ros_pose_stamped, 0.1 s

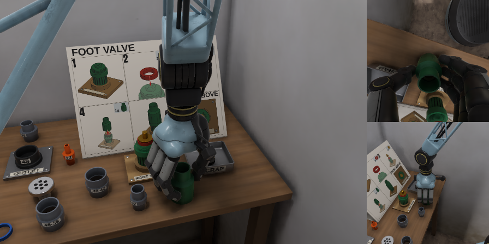R 564 79 52, 0 0 -100, -94 35 0, 53, tips 0 -38 176, 30 31 178, 0 39 178, -30 31 178. Camera 163 -248 548, 65 53 -55, 63 -78 0
pose: {position: {x: 0.5642, y: 0.0794, z: 0.0517}, orientation: {x: 0.569, y: -0.822, z: -0.001, w: 0.002}}
gripper: {position: 0.0531}
thumb: {thumb_x: 0.0000, thumb_y: -0.0375, thumb_z: 0.1761}
index: {index_x: 0.0303, index_y: 0.0314, index_z: 0.1779}
middle: {middle_x: 0.0000, middle_y: 0.0389, middle_z: 0.1785}
ring: {ring_x: -0.0303, ring_y: 0.0311, ring_z: 0.1779}

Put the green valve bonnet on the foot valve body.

pose: {position: {x: 0.5643, y: 0.0795, z: 0.0536}, orientation: {x: 0.569, y: -0.822, z: -0.001, w: 0.002}}
gripper: {position: 0.0373}
thumb: {thumb_x: 0.0000, thumb_y: -0.0229, thumb_z: 0.1723}
index: {index_x: 0.0303, index_y: 0.0290, index_z: 0.1761}
middle: {middle_x: 0.0000, middle_y: 0.0289, middle_z: 0.1765}
ring: {ring_x: -0.0303, ring_y: 0.0289, ring_z: 0.1761}
